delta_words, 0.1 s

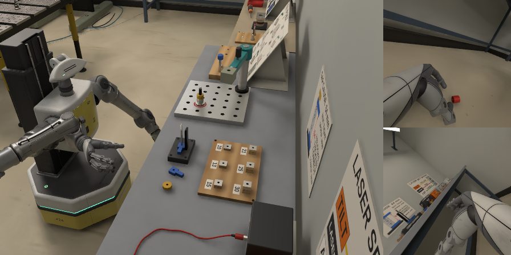R -277 833 953, 99 3 -11, -11 -8 -99, 104, tips 9 -10 133, 25 112 135, 7 113 135, -11 113 131. L -71 1582 1448, -41 64 -65, -85 0 53, 24, tips 15 -23 122, 17 -79 124, 7 -47 80, -11 -44 71. Base. Camera 1621, 0 60 80, 100 0 0

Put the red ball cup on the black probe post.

R right 0 tipaway 0 L right 1 down 1 near 1 open 1t500500500i500500500m500500500r500500500
